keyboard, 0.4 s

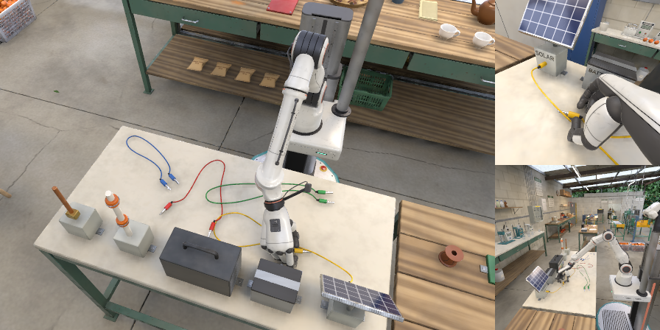R 193 1124 498, 41 91 -7, -17 0 -99, 11, tips 24 43 154, 24 91 157, 9 61 105, -14 57 94, -30 55 85. Base. Camera 1985, 2 79 61, 100 -3 0

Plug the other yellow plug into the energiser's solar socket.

> f3 w1 x1
